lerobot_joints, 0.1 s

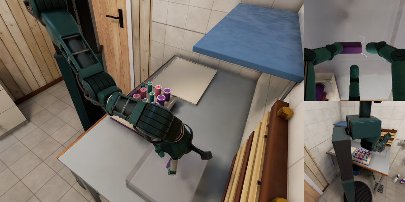R joints -36 48 64 38 -97 117, 487 380 957, 0 0 -100, 33 -94 0, 48, tips 0 -32 152, 28 16 153, -28 16 152. Torso joints 690. Base. Camera 740 268 1468, -72 11 -68, 12 99 4
{"j1.pos": -36.0, "j2.pos": 48.0, "j3.pos": 64.1, "j4.pos": 38.3, "j5.pos": -96.9, "j6.pos": 116.7, "grip.pos": 32, "thumb_x.pos": 0.0, "thumb_y.pos": -32.1, "thumb_z.pos": 152.3, "index_x.pos": 27.7, "index_y.pos": 16.0, "index_z.pos": 152.8, "middle_x.pos": -28.0, "middle_y.pos": 16.1, "middle_z.pos": 152.5, "t1.pos": 690.1, "forward.pos": 0.0, "left.pos": 0.0, "turn_left.pos": 0.0}

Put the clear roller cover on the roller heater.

{"j1.pos": -36.7, "j2.pos": 48.8, "j3.pos": 63.3, "j4.pos": 38.2, "j5.pos": -96.9, "j6.pos": 116.8, "grip.pos": 32, "thumb_x.pos": 0.0, "thumb_y.pos": -32.3, "thumb_z.pos": 152.5, "index_x.pos": 27.4, "index_y.pos": 16.2, "index_z.pos": 152.8, "middle_x.pos": -28.3, "middle_y.pos": 15.8, "middle_z.pos": 152.4, "t1.pos": 690.1, "forward.pos": 0.3, "left.pos": 0.0, "turn_left.pos": 0.0}
